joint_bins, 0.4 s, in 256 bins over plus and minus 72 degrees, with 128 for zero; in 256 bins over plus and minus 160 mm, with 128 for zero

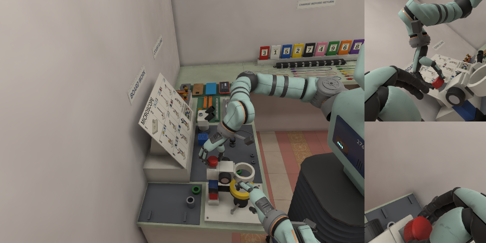R joints 98 44 -63 98 95 -102 98, 560 -34 1070, 2 0 -100, 99 15 1, 30, tips 12 17 104, 18 60 105, 3 60 105. L joints 41 62 -16 118 116 -48 -12, 486 127 1071, 27 -58 -77, -31 70 -64, 54, tips 12 -6 105, 17 -73 105, 3 -73 105. Torso joints 222. Base. Camera 623 505 1681, 3 -79 -62, -99 5 -12

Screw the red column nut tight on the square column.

156 111 94 105 166 94 217 49 128 128 128 128 128 128 128 128 128 128 128 128 128 128 128 128 171 128 128 128 128 128 128 128 128 128 128 128 128 128
